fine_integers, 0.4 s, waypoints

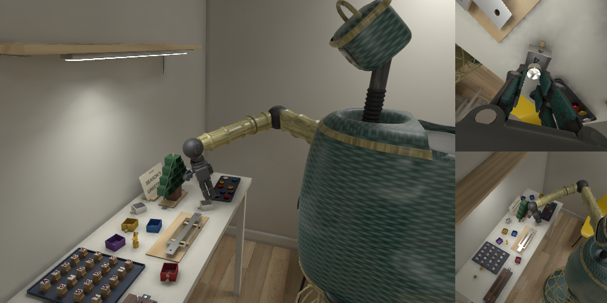R 628 -255 78, -23 -20 -95, 65 -76 0, 25. Base. Camera 107 846 722, 35 -87 -34, -92 -38 3
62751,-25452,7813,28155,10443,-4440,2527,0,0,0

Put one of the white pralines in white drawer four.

62722,-25526,6018,28160,10436,-4424,2325,-1,0,-1
